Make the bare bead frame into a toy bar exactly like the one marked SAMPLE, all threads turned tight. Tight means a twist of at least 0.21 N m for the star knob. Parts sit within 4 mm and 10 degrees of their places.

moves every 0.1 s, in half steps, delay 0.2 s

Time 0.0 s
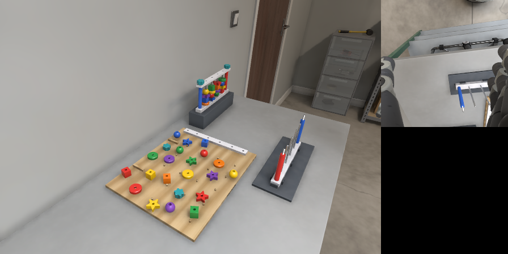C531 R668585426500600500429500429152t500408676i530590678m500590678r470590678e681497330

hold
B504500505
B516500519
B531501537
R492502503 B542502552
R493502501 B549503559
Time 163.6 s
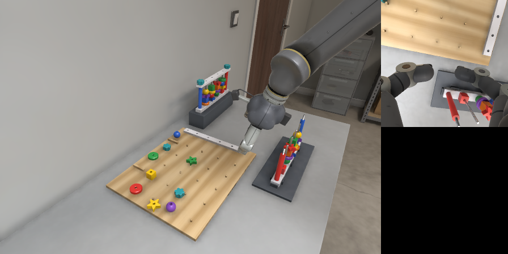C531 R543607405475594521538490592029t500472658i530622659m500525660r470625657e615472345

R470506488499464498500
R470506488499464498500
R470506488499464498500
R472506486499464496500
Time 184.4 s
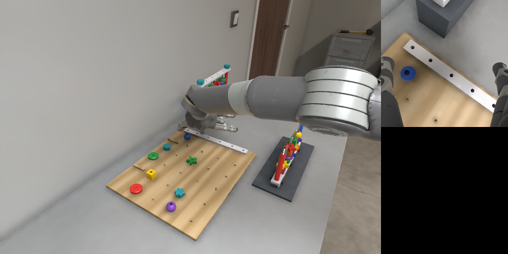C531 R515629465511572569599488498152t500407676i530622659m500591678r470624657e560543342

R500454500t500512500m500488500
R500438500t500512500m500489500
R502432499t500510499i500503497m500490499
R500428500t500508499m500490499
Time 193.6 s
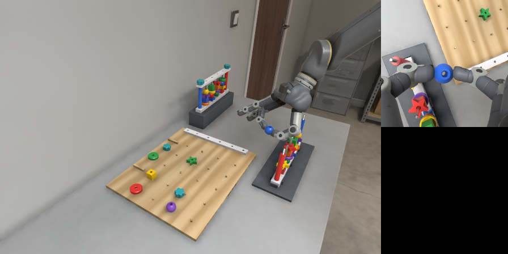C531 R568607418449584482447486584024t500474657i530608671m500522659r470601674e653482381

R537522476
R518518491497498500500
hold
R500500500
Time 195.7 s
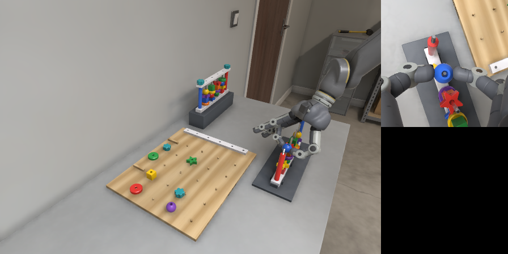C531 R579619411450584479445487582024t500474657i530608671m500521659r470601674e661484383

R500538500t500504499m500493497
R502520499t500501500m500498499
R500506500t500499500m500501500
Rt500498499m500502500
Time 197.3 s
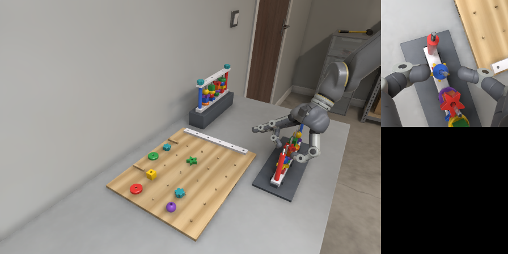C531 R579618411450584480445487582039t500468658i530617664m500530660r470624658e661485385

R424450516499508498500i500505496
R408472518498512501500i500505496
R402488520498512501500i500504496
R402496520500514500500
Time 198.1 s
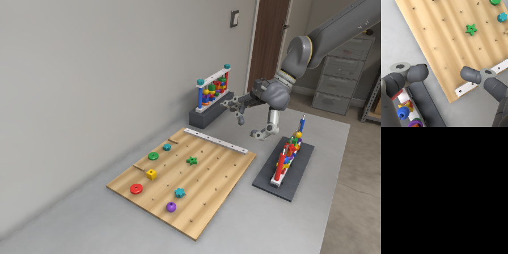C531 R544604418448584487458488590046t500465658i530622660m500534660r470624657e642481380

R402516520503518500500
R402518520501518502500
R403522522501518502500
R403524522501518502500
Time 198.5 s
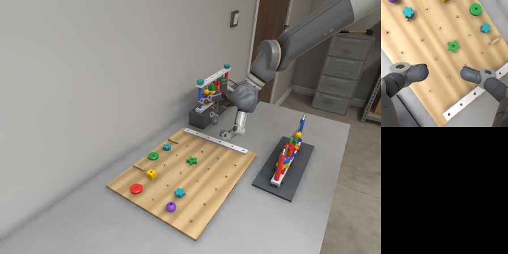C531 R522607422447585493470489595046t500465658i530625657m500534660r470624657e626488382

R405528521503518500500
R406530520503518500500
R406534520501516502500
R408538521501516502500
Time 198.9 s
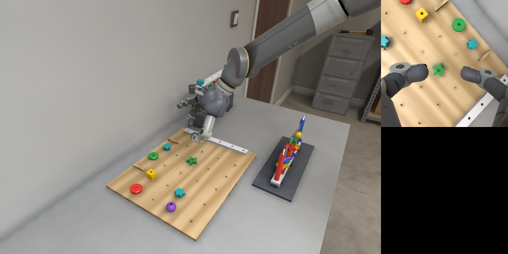C531 R500612427447585500483489598046t500465658i530625657m500534660r470624657e608497381

R410542521501516502500
R412546520503516500500
R419556520503514500500
R431564518501512502500
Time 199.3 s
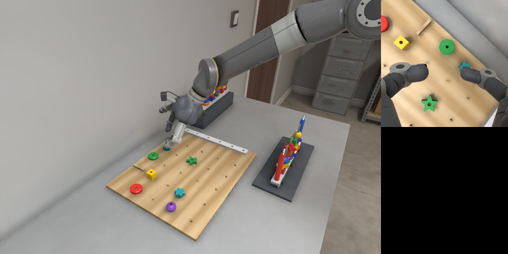C531 R480620431447585506494490599046t500465658i530625657m500534660r470624657e590513378

R455560514501510502500
R478548507
R494526505
R500510503
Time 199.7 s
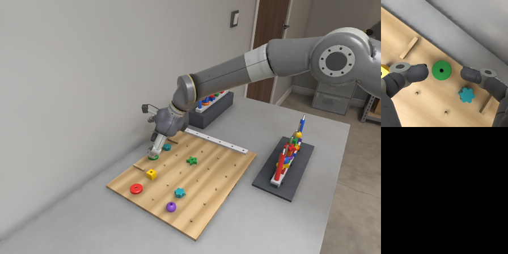C531 R467633434448585510502490599046t500465658i530625657m500534660r470624657e578533376

hold
hold
R501500502
hold
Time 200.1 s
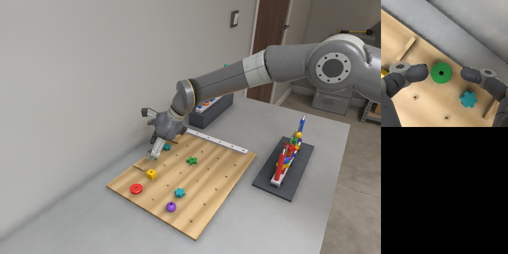C531 R466635434448585511502489599046t500465658i530625657m500534660r470624657e577537376

hold
hold
R502510499
R502522496
R502530496
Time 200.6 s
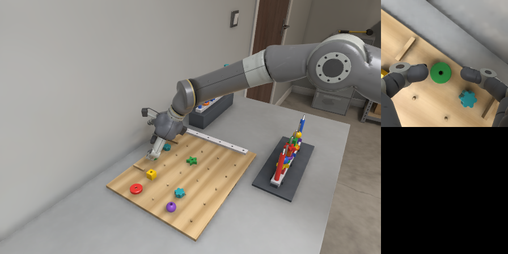C531 R466635434448585511502489599046t500465658i530625657m500534660r470624657e577537376

R502528499
R500524500
R500518500t500502500m500496500
R500512500t500510500m500488500
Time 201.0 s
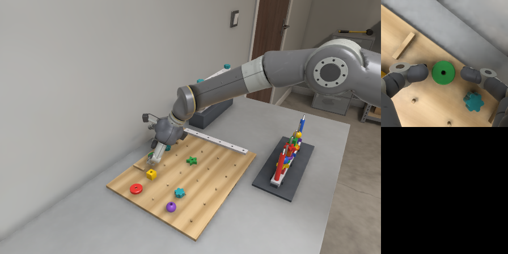C531 R467641434448585511502489599046t500465658i530625657m500534660r470624657e576540376

Rt500511500m500488500
R501504502t500512500m500488500
Rt500498500m500499499
Rt500499498i500496503m500496497r500497503
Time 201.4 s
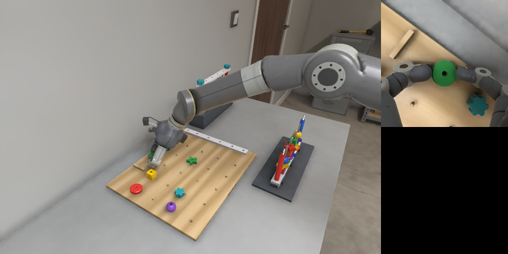C531 R466643434448585510502489599031t500471658i530625657m500526660r470624657e576542376

Rt500500498i500493506m500494496r500493506
Rt500503499i500492506m500494498r500493506
Ri500492506r500492506
Ri500492506r500492506
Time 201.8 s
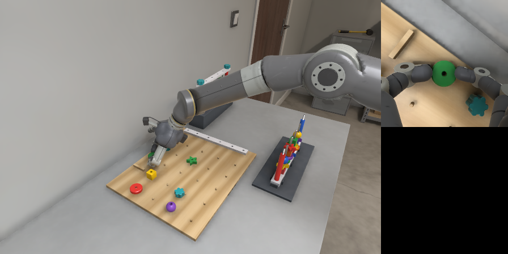C531 R466643434448585511502489599031t500470657i530621660m500525660r470622660e576542377

Ri500492505r500492506
Ri500492505r500492505
Ri500492505m500494498r500494504
Ri500493504r500495503
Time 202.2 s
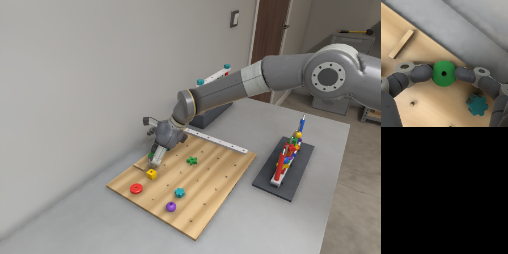C531 R467643434448585511502489599031t500470658i530611667m500525660r470612667e576542377

R500500497i500494503r500494503
R500496497
R503480498i500498501r500494503
R509460498r500494503
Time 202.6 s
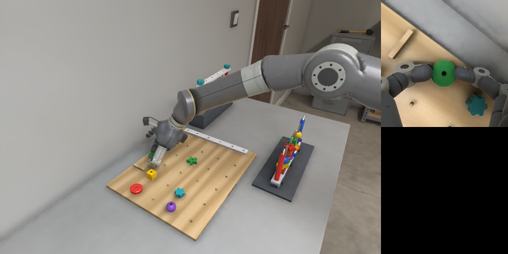C531 R467643434448585511502489599031t500470658i530602673m500525660r470608670e576541376

R532440495500498500500t500502499m500495498
R558432490500492500500i500501500m500496498r500499500
R577432486500488500500i500503499m500495498r500502499
R589440481499486498500t500503499
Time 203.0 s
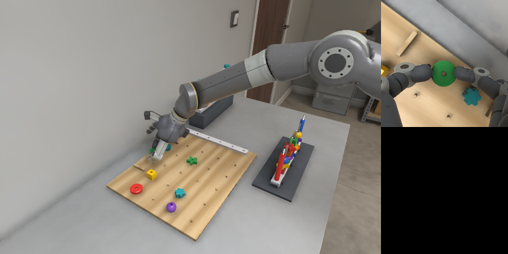C531 R470635433448585510501488599031t500470658i530600673m500525660r470601673e579532376

R594448480499484498500i500500499r500501500e584414526
R596454481497482500500i500498501r500499501e589426527
R599458481497482500500r500498501e586434519
R598460480499482498500e587442514
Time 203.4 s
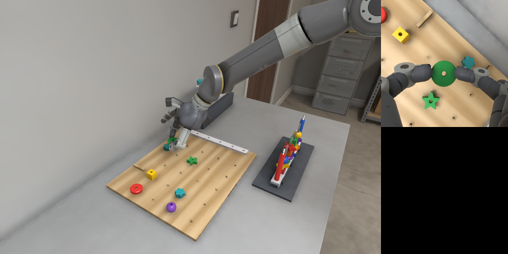C531 R488622429447584506492488599031t500470658i530602673m500525660r470603672e595509381

R598462480499480498500e587448511
R601466480496480498500
R604470480496482498500
R602472479499482498500
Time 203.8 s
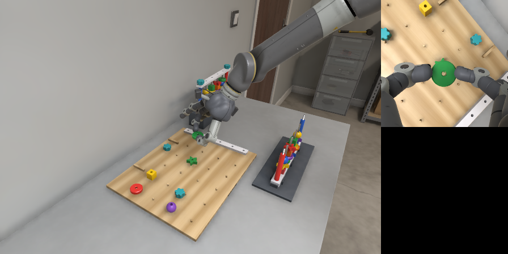C531 R510613425446584499478487597031t500470658i530601673m500525660r470601673e614495384

R602472479499480498500
R604476480497480500500
R604480480497482500500
R605482479497482500500
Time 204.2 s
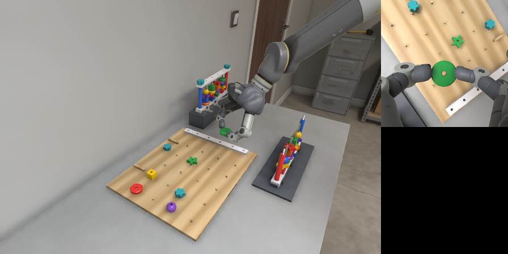C531 R533606420447585491465487593031t500470658i530601673m500525660r470601673e633486382

R607488478497482500500
R606494481499484498500
R605504482499484498500
R601516480497486500500
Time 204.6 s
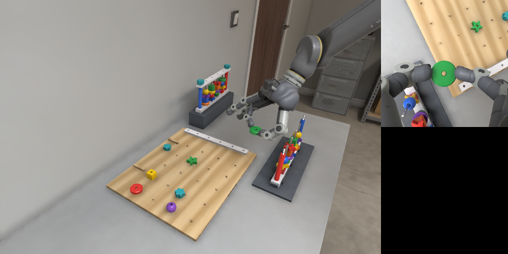C531 R556603415449584484453488587031t500470658i530601673m500525660r470601673e649479378

R575530485497490500500
R544540491
R518532497498496497500t500502499i500499500
R506512501499498498500i500502499m500496498r500502499
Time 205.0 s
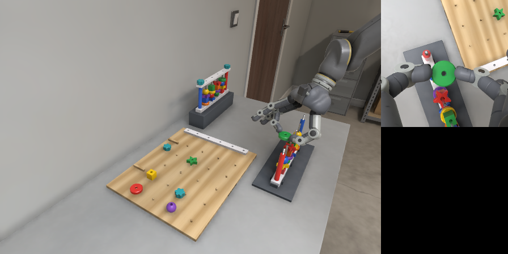C531 R577606411450584479445488582031t500470658i530601673m500525660r470601673e659477375

Ri500506497r500505497
R502498499i500507496r500507496
Ri500506496r500506497
hold
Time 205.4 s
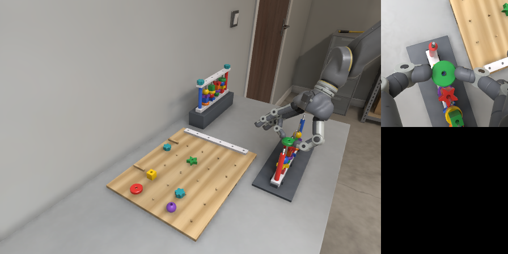C531 R579610410451584478444489582031t500470658i530603672m500525660r470602672e660479378

Ri500503498r500503499
hold
hold
R499502498r500502498
R499504498
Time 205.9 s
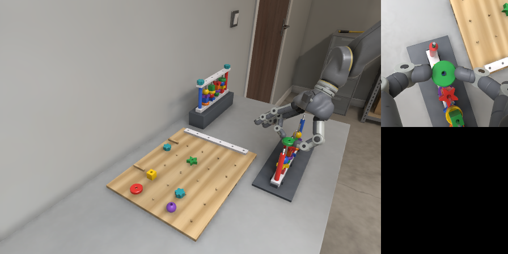C531 R579610410451584478444489582031t500470658i530609668m500525660r470610668e660479378

R500504500
R500504500r500499500
R500504500
R500506500
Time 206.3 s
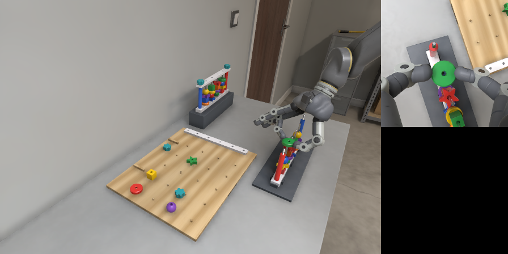C531 R579611410451584478444489582031t500470658i530610668m500525660r470612667e660479378

R500506500
R500506500
R500508500
R500510500
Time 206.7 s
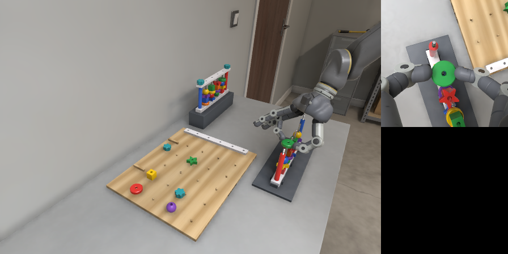C531 R579612410451584478444489582031t500470658i530610668m500525660r470610668e660480379

R500522500
R502538499
R500542500
R500538500t500501500m500497499
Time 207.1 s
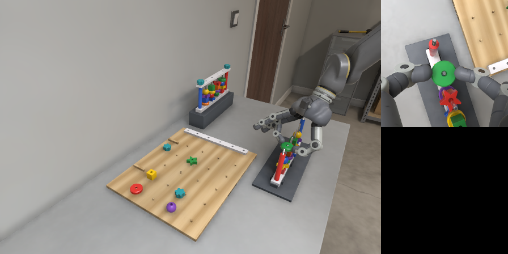C531 R579616410451584478444489582031t500470658i530610668m500525660r470610668e660482381

R500524500m500499500
R500510500t500499500m500501500
Rt500498500m500502500
Rt500496500m500504500
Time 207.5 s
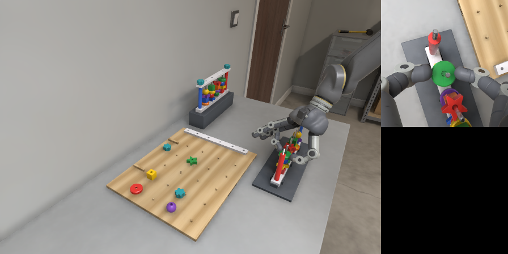C531 R579623410451584478444489582031t500470658i530610668m500525660r470610668e660487387

Rt500495500i500501499m500506500r500501499
Ri500508495m500507500r500507495
Ri500511493r500510494
Ri500510492r500509494
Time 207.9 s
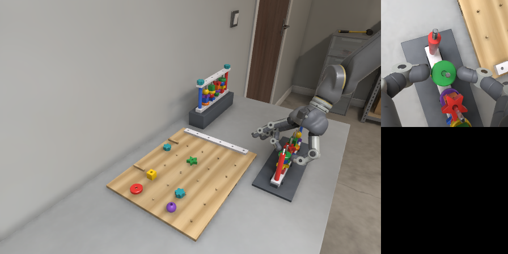C531 R579623410451584478444489582040t500466658i530610668m500530661r470611667e660487387

Ri500506495r500507494
R502484499i500505496e505492491
R500462500t500501500m500497499r500504497e506478475
R495438504500502500500t500503500m500494499e498464458
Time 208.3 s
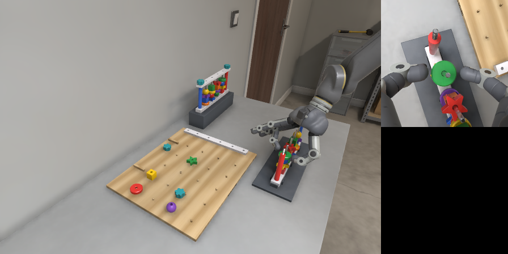C531 R579623410451584478444489582046t500464658i530622659m500534661r470622659e660487387

R487420510502506499500e491456446
R468432527502516496500m500499500
R450460546501526494500t500504499i500499501m500498499r500498501
R440484557501532494500t500502500i500500499m500499500r500499500
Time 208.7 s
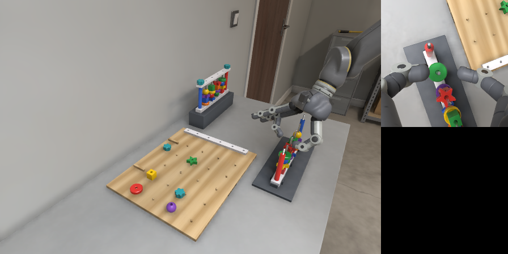C531 R577608412451585481447488584039t500467658i530625657m500529660r470625657e660479378

R442498555504534495500i500499500m500498500
R445508550504534495500t500502499i500497502m500495499r500496503
R447514549502534493500t500501500i500503497m500499500r500501499
R447518549502534493500t500501500i500503497m500501500r500501499
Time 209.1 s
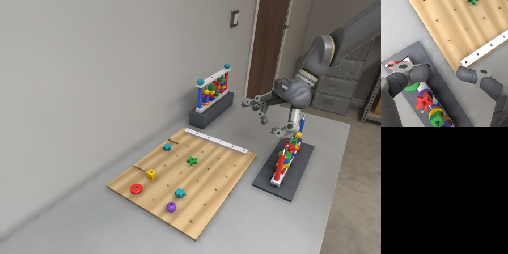C531 R565605424452588493468490594035t500469658i530620661m500527660r470623657e650478376

R448520548502534493500i500503497m500502501r500502499
R452522545502534493500
R452524545502534493500r500501500
R453528544502532493500i500506495
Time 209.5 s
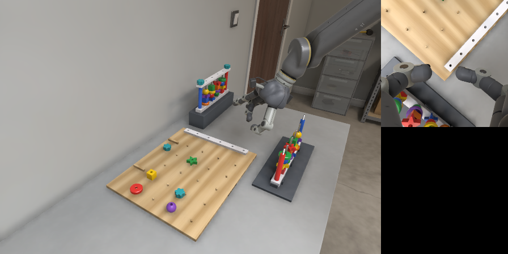C531 R553609435457590505493491599034t500470658i530616664m500527660r470624657e636481378

R454528546502532493500
R454532546501534492500
R453536544501534492500i500505496
R453540544499534493500i500505496
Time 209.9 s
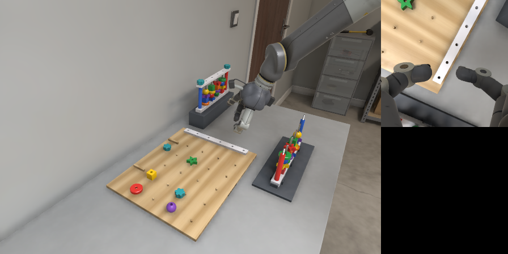C531 R543615445464592515517491598034t500470658i530618663m500527660r470625657e619487377

R454542546499534493500i500505496
R454550546499534493500i500504496
R455558543499532496500i500502498
R467558533499524496500i500503497
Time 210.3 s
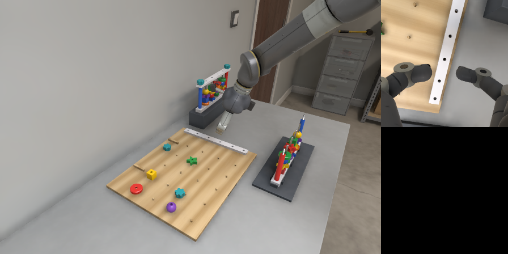C531 R532624455474594521542491590034t500470658i530623659m500527660r470625657e600499376

R483550521500514497500
R493530508
R498512501503502500500
hold
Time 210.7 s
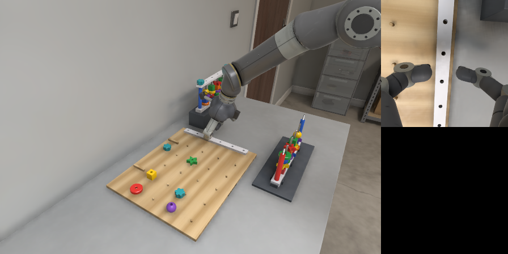C531 R526635461481595523555491583034t500470658i530622659m500527660r470625657e588515378

hold
hold
hold
R503502500
R506504498
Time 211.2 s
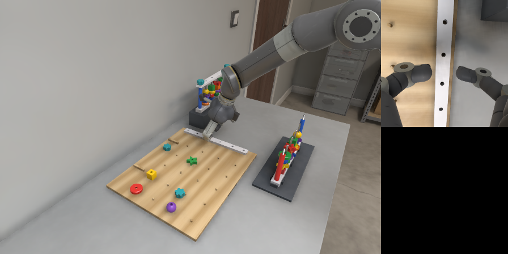C531 R526636461481595525555490583034t500470658i530622659m500527660r470625657e587516377

R508510497
R505516496
R503526498
R500530500
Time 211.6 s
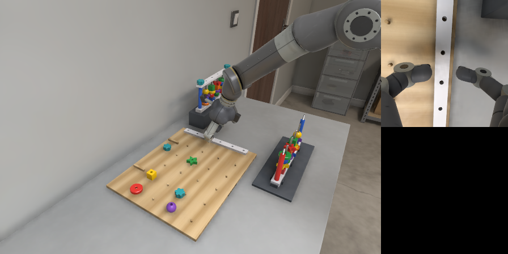C531 R527637461481595525555490583034t500470658i530622659m500527660r470625657e587515377

R500524500
R502518499t500504500i500502498m500496500
R502510499t500508500m500493500
R500506500t500502500m500497499r500499501
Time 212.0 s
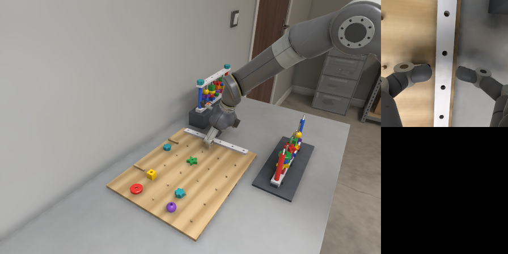C531 R527643461481595524555490583034t500470658i530622659m500527660r470625657e587518379

Rt500503499i500499501m500494498r500496504
Rt500505498i500495504m500492496r500492507
Rt500504499i500492507m500495498r500491507
Rt500502500m500498500r500492506
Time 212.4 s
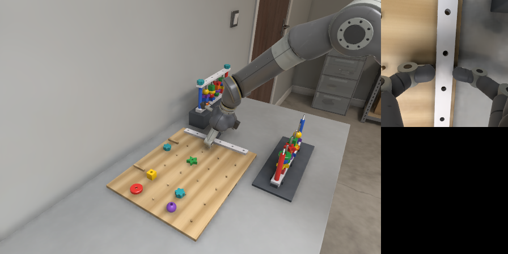C531 R527644461481595524555490583022t500475657i530620661m500521659r470622659e586519379

Rt500502500i500497502r500496503
Ri500501499m500497500r500496503
Rt500503499r500497502
Ri500505496r500499500
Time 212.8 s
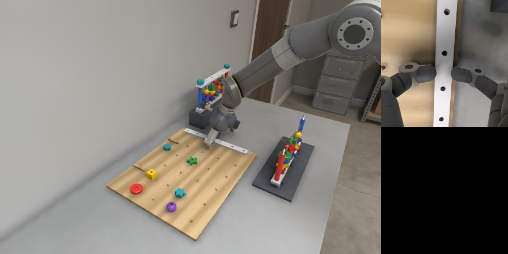C531 R527644461481595525555490583020t500476657i530611668m500519659r470614666e586519379

hold
Rt500503499i500505496r500499500
R500498500
R500494500
R500484500
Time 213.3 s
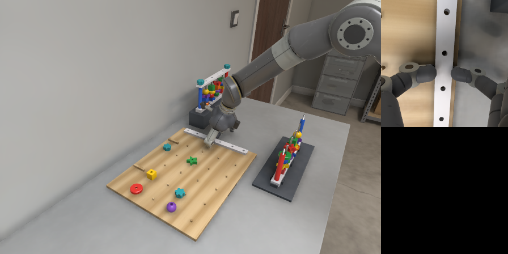C531 R527644461481595525555490583020t500476657i530611668m500519659r470611667e586519379

R500474500t500503499m500495498
R502466499t500504499i500504497m500494498r500498502
R503462498498498501500i500501499m500495498r500494504
R509458495498490501500i500499501m500494497r500492505
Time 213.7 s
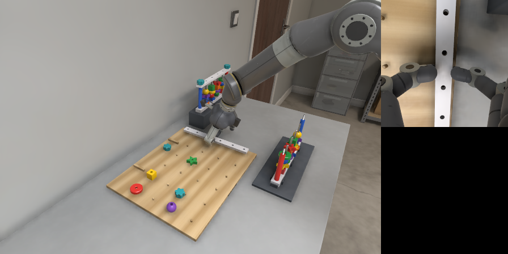C531 R527641461481595525555490583019t500477657i530611668m500519659r470610668e587517378

R517460492499482498500t500505498i500498501m500493497r500492504
R523460490500476500500m500492496r500493503
R527462486500474500500t500506497i500499501m500491496r500494503
R532466485500474500500i500495503r500495502
